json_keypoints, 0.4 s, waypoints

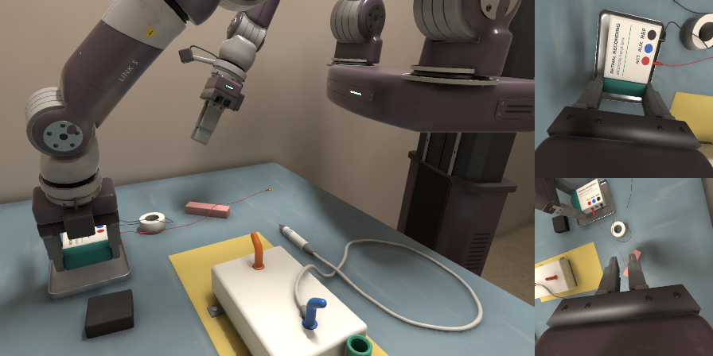R 439 -5 174, 42 24 -87, 26 -96 -13, 19. L 604 197 42, 10 -25 -96, -93 -35 0, 65. Base. Camera 403 659 343, -14 -92 -36, -99 14 4
{"right": {"points": [387.8, -33.5, 278.7, 433.7, 13.6, 176.5, 443.8, -23.4, 171.3]}, "left": {"points": [592.3, 227.5, 157.1, 564.4, 182.4, 41.5, 643.5, 212.4, 41.6]}, "base": [0.0, 0.0, 0.000]}

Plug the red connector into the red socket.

{"right": {"points": [388.1, -33.4, 278.7, 433.9, 13.7, 176.5, 444.1, -23.3, 171.3]}, "left": {"points": [592.3, 230.8, 139.0, 569.8, 187.6, 23.1, 639.4, 214.7, 23.6]}}
